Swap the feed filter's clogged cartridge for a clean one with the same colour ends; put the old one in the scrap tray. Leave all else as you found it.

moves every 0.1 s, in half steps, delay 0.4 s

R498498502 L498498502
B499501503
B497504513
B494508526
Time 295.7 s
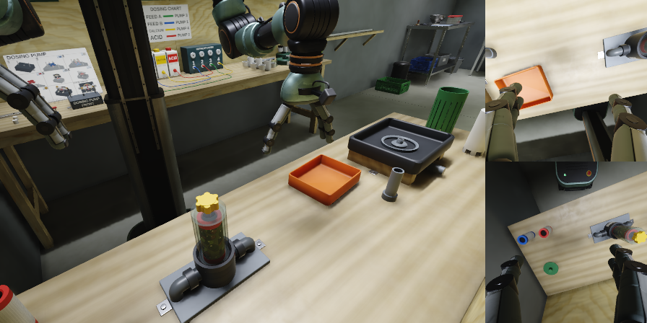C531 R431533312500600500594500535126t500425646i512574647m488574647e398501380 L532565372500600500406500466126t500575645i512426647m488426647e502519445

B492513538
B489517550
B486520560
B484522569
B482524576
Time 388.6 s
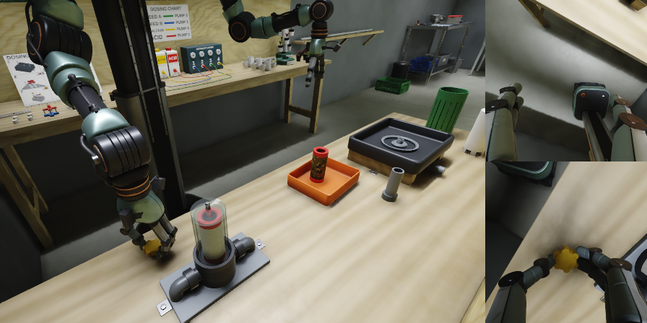C531 R452610342500600500597500477027t500478645i512522646m488522647e406517398 L574565507500600500449500414126t500575645i512426647m488426647e504520544

R544408485500396500500
R546414483500394500500
R550418483500394500500
R552422483500392502500
R558424481500390502500
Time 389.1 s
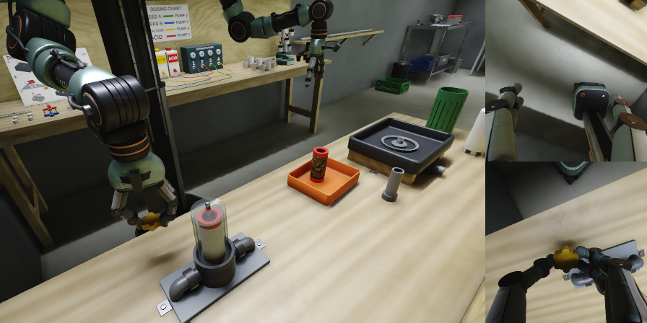C531 R458588340500600499591500541027t500478645i512522646m488522646e400515395 L574565507500600500449500414126t500575645i512426647m488426647e504520544

R561428478500394500500
R569434474500396500500
R575444474500402500500
R567468476500418500500
R546500485500440500500
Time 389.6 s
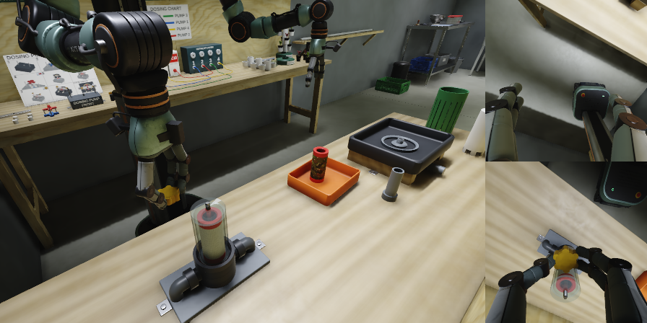C531 R472568335500600500520500598027t500478645i512522646m488522646e411511389 L574565507500600500449500414126t500575645i512426647m488426647e504520544

R520522494500464500500
R504524498
R498516500498496498500
hold
R498500502
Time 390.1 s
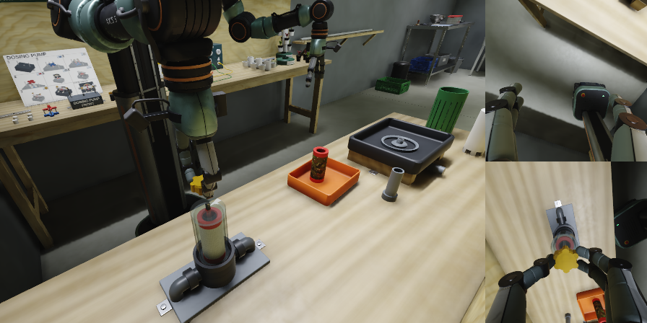C531 R488561329500600501452499588027t500478645i512522646m488522646e430503386 L574565507500600500449500414126t500575645i512426647m488426647e504520544

hold
hold
R498500502
R498504502
R498508502
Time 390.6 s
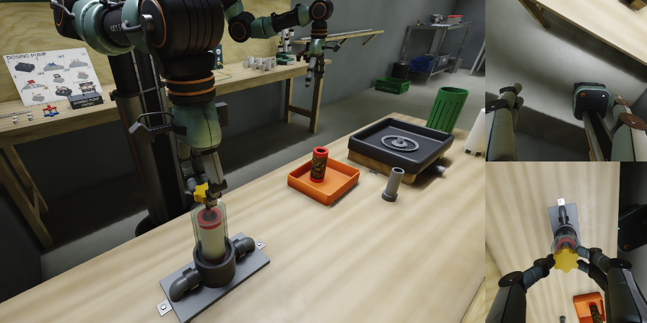C531 R488564329500600500449500586027t500478645i512522646m488522646e432503387 L574565507500600500449500414126t500575645i512426647m488426647e504520544

R498510502
R498510502
R498510502
R498508502
R498510504
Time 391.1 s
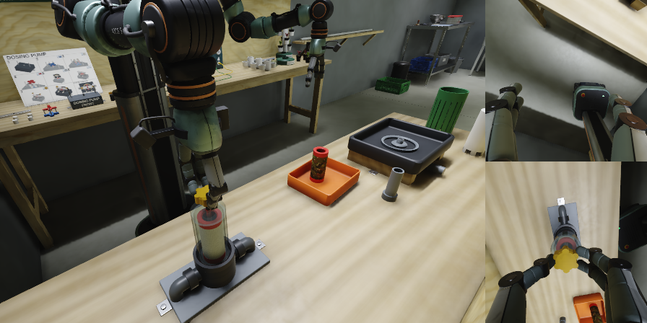C531 R488566329500600500449500586027t500478645i512522646m488522646e432503387 L574565507500600500449500414126t500575645i512426647m488426647e504520544

R498508502
R498498502
hold
hold
hold
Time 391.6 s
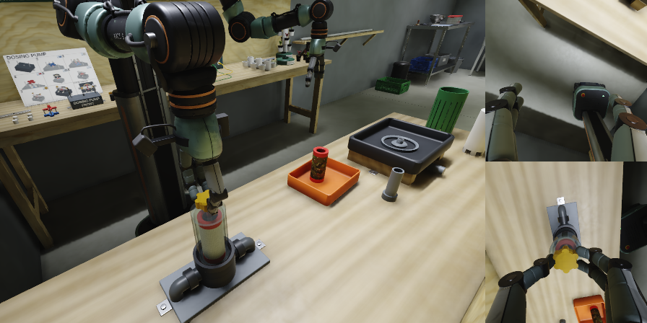C531 R488568329500600500449500586027t500478645i512522646m488522646e433503387 L574565507500600500449500414126t500575645i512426647m488426647e504520544

hold
hold
R498498502500546500500
R498498502500592500500
R498498502500616500500
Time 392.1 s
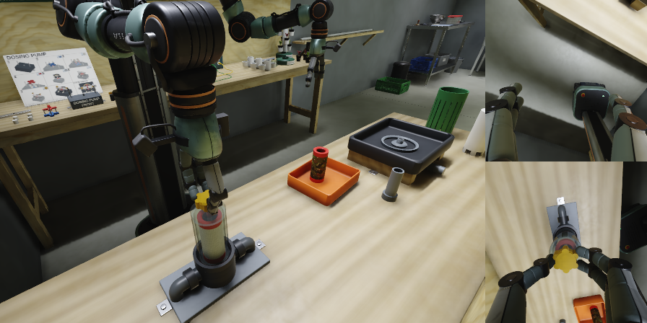C531 R488568329500600500449500586027t500478645i512522646m488522646e433503387 L574565507500600500449500414126t500575645i512426647m488426647e504520544

R498498502500616500500
R498498500500618500500
R498498500500616500500
R498498502500618500500
R498498502500618500500
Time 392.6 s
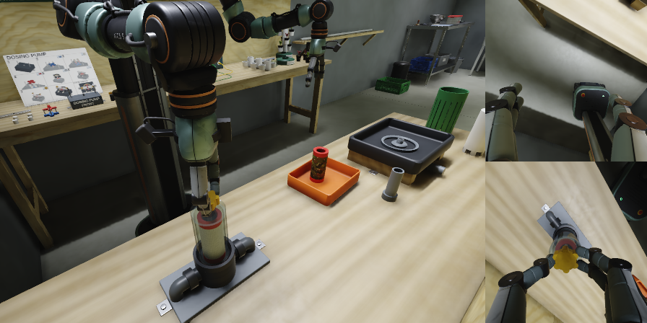C531 R488568329500600500508500600027t500478645i512522646m488522646e433503387 L574565507500600500449500414126t500575645i512426647m488426647e504520544

R498498502500618500500
R498498502500618500500
R496498502500616500500
R496498502500616500500
R496498502500618500500
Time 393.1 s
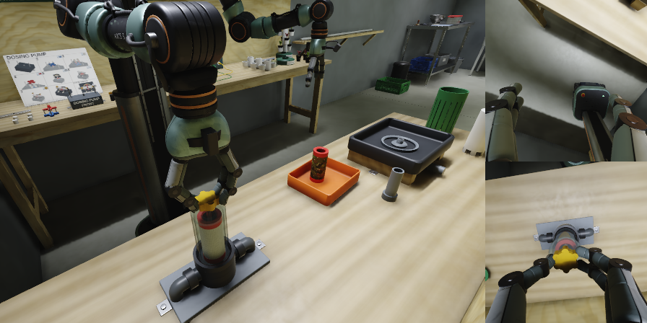C531 R488568329500600500594500535027t500478645i512522646m488522646e433503387 L574565507500600500449500414126t500575645i512426647m488426647e504520544

R496498502500618500500
R496498502500616500500
R496498502500618500500
R498498502500618500500
R498498502500618500500
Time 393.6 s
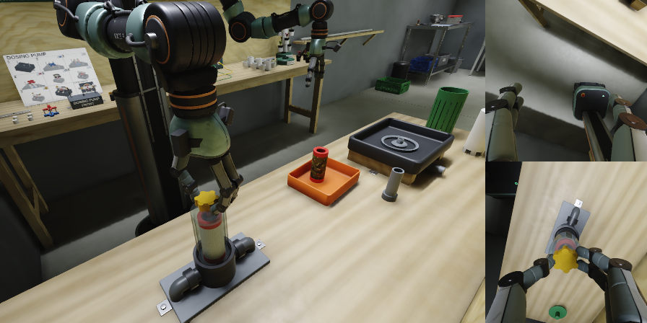C531 R488568329500600500578500438027t500478645i512522646m488522646e433503387 L574565507500600500449500414126t500575645i512426647m488426647e504520544

R498498502500618500500
R498498504500620500500
R498498504500616500500
R498498502500616500500
R498498502500616498500
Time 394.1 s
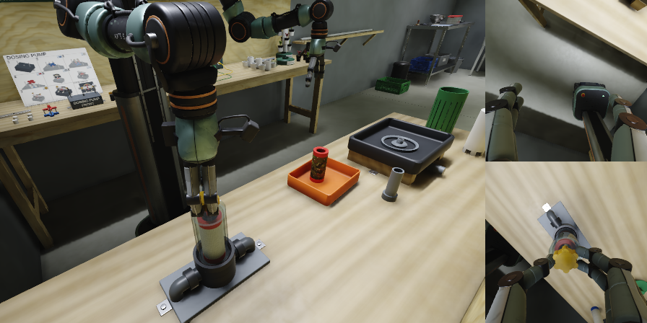C531 R488568329500600500496500400027t500478645i512522646m488522646e433503387 L574565507500600500449500414126t500575645i512426647m488426647e504520544

R498498502500620498500
R498498502500616500500
R498498502500618500500
R498498502500618500500
R498498502500610500500
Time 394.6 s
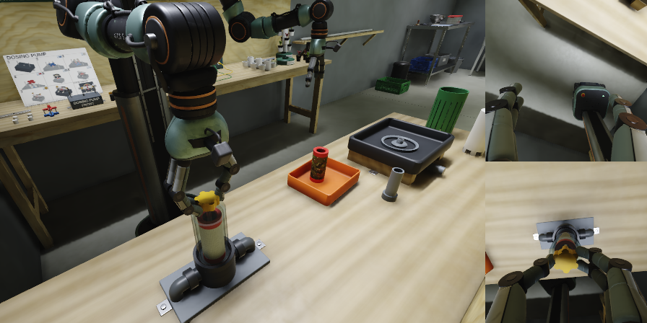C531 R488568329500600500412500452027t500478645i512522646m488522646e433503387 L574565507500600500449500414126t500575645i512426647m488426647e504520544

R498498502500572500500
hold
hold
hold
Rt500511497i500492498m500491498
